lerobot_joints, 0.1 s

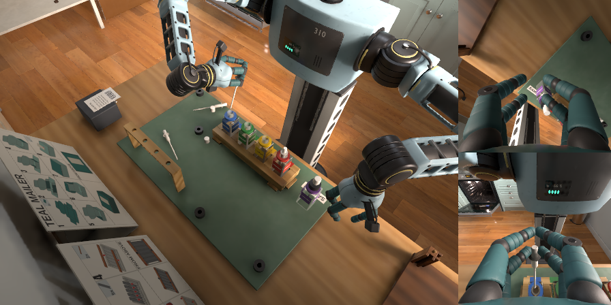R joints 119 22 -129 93 -9 108 141, 286 -103 1100, -93 0 -38, 0 100 0, 0, tips 18 -5 130, 19 8 130, -19 12 132, -19 -12 131. L joints 81 81 -71 114 -87 101 -16, 408 366 1027, -1 0 -100, 66 -76 0, 24, tips 18 20 131, 19 -20 131, -19 -20 131, -19 20 131. Torso joints 705. Base. Camera 793 360 1659, -40 -40 -83, -71 70 1
{"right_j1.pos": 118.7, "right_j2.pos": 22.3, "right_j3.pos": -128.7, "right_j4.pos": 93.4, "right_j5.pos": -9.0, "right_j6.pos": 108.1, "right_j7.pos": 141.2, "right_grip.pos": 0, "right_thumb_x.pos": 18.3, "right_thumb_y.pos": -5.1, "right_thumb_z.pos": 130.2, "right_index_x.pos": 18.6, "right_index_y.pos": 7.8, "right_index_z.pos": 130.4, "right_middle_x.pos": -18.6, "right_middle_y.pos": 11.7, "right_middle_z.pos": 131.6, "right_ring_x.pos": -18.6, "right_ring_y.pos": -12.1, "right_ring_z.pos": 131.3, "left_j1.pos": 81.1, "left_j2.pos": 81.0, "left_j3.pos": -70.5, "left_j4.pos": 113.8, "left_j5.pos": -86.9, "left_j6.pos": 100.6, "left_j7.pos": -16.2, "left_grip.pos": 21, "left_thumb_x.pos": 18.5, "left_thumb_y.pos": 20.2, "left_thumb_z.pos": 130.8, "left_index_x.pos": 18.6, "left_index_y.pos": -19.9, "left_index_z.pos": 131.0, "left_middle_x.pos": -18.6, "left_middle_y.pos": -19.9, "left_middle_z.pos": 130.7, "left_ring_x.pos": -18.6, "left_ring_y.pos": 19.7, "left_ring_z.pos": 130.7, "t1.pos": 705.2, "forward.pos": 0.0, "left.pos": 0.0, "turn_left.pos": 0.0}

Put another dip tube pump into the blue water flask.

{"right_j1.pos": 117.0, "right_j2.pos": 21.6, "right_j3.pos": -129.2, "right_j4.pos": 92.7, "right_j5.pos": -10.2, "right_j6.pos": 107.1, "right_j7.pos": 140.2, "right_grip.pos": 0, "right_thumb_x.pos": 18.3, "right_thumb_y.pos": -3.1, "right_thumb_z.pos": 130.2, "right_index_x.pos": 18.6, "right_index_y.pos": 4.0, "right_index_z.pos": 128.6, "right_middle_x.pos": -18.6, "right_middle_y.pos": 5.7, "right_middle_z.pos": 129.6, "right_ring_x.pos": -18.6, "right_ring_y.pos": -5.3, "right_ring_z.pos": 128.8, "left_j1.pos": 81.1, "left_j2.pos": 81.0, "left_j3.pos": -70.5, "left_j4.pos": 113.8, "left_j5.pos": -86.9, "left_j6.pos": 100.6, "left_j7.pos": -16.2, "left_grip.pos": 21, "left_thumb_x.pos": 18.5, "left_thumb_y.pos": 20.1, "left_thumb_z.pos": 130.8, "left_index_x.pos": 18.6, "left_index_y.pos": -19.4, "left_index_z.pos": 130.9, "left_middle_x.pos": -18.6, "left_middle_y.pos": -20.0, "left_middle_z.pos": 130.6, "left_ring_x.pos": -18.6, "left_ring_y.pos": 19.0, "left_ring_z.pos": 130.6, "t1.pos": 705.2, "forward.pos": -0.1, "left.pos": -0.1, "turn_left.pos": 0.0}
